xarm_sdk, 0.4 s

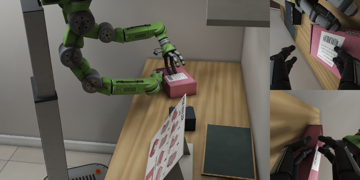R 522 -11 941, 49 81 -31, 16 26 95, 18, tips 18 -17 147, 18 17 146, -18 16 146, -18 -17 147. L 617 -30 996, 16 -70 -70, -6 70 -71, 107, tips 18 61 147, 18 -63 147, -18 -62 146, -18 62 146. Base. Camera -163 -1822 1931, 25 84 -48, 95 -30 -3
right.set_servo_cartesian([522.0, -11.4, 940.7, 107.8, 0.0, 148.8])
right.set_gripper_position(119)
right.move_thumb(18.4, -16.7, 146.9)
right.move_index(18.4, 16.9, 146.4)
right.move_middle(-18.4, 16.1, 146.3)
right.move_ring(-18.4, -16.7, 146.6)
left.set_servo_cartesian([617.3, -29.8, 996.0, -134.6, 3.9, -170.8])
left.set_gripper_position(724)
left.move_thumb(18.3, 60.6, 147.3)
left.move_index(18.4, -62.7, 146.6)
left.move_middle(-18.4, -62.1, 146.5)
left.move_ring(-18.4, 62.0, 146.3)
base.move(0.0, 0.0, 0.0)

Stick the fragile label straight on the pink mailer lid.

right.set_servo_cartesian([517.6, -17.1, 960.4, 107.8, 0.0, 148.8])
right.set_gripper_position(118)
right.move_index(18.4, 16.8, 146.4)
right.move_middle(-18.4, 15.5, 146.3)
right.move_ring(-18.4, -16.7, 146.7)
left.set_servo_cartesian([597.0, -24.6, 1010.6, -134.2, 2.7, -172.0])
left.set_gripper_position(780)
left.move_thumb(19.3, 68.9, 145.3)
left.move_index(18.4, -62.5, 146.1)
left.move_middle(-18.4, -62.4, 146.0)
left.move_ring(-18.4, 62.4, 146.2)
base.move(-0.1, -0.1, 0.0)
